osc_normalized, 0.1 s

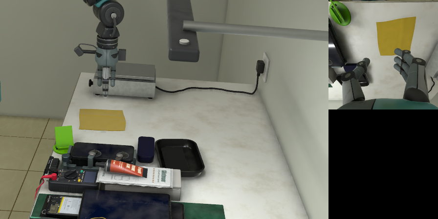R 446 179 136, 0 0 -100, -6 100 0, 52, tips 0 -37 122, 19 30 123, 0 30 123, -19 30 123. Camera 561 -1292 787, 4 90 -44, 100 0 8

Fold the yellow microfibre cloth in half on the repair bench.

[-0.013, 0.101, -0.057, 0.000, 0.000, 0.000, 0.18, 0.000, 0.059, -0.005, 0.000, -0.045, -0.006, 0.000, -0.045, -0.006, 0.000, -0.045, -0.006]
